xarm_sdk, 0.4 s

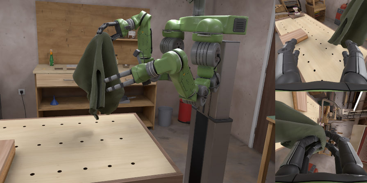R 533 -63 1429, 92 17 -34, 34 7 94, 0, tips 18 -3 146, 18 14 148, -18 12 148, -18 -5 146. L 506 269 1260, 68 -61 -42, -67 -75 0, 126, tips 18 74 147, 18 -74 147, -18 -74 147, -18 74 147. Base. Camera 700 1227 1478, -27 -93 -25, -96 27 5
right.set_servo_cartesian([532.7, -63.0, 1429.3, 110.1, 0.3, 100.2])
right.set_gripper_position(3)
right.move_thumb(17.7, -2.5, 146.1)
right.move_index(18.4, 13.9, 148.4)
right.move_middle(-18.4, 11.8, 148.3)
right.move_ring(-18.4, -5.1, 146.3)
left.set_servo_cartesian([505.8, 268.5, 1259.8, 179.7, -65.3, -41.5])
left.set_gripper_position(850)
left.move_thumb(18.4, 74.0, 146.6)
left.move_index(18.4, -74.0, 146.6)
left.move_middle(-18.4, -74.0, 146.6)
left.move_ring(-18.4, 74.1, 146.6)
base.move(0.0, 0.0, 0.0)

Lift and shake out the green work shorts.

right.set_servo_cartesian([532.4, -62.9, 1429.7, 109.9, 0.2, 100.2])
right.set_gripper_position(2)
right.move_thumb(18.4, 30.6, 121.6)
right.move_index(18.4, -37.8, 107.9)
right.move_middle(-18.4, -38.5, 107.7)
right.move_ring(-18.4, 39.1, 108.9)
left.set_servo_cartesian([505.7, 268.4, 1259.9, 179.8, -65.3, -41.5])
left.move_index(18.4, -74.1, 146.5)
left.move_middle(-18.4, -74.1, 146.5)
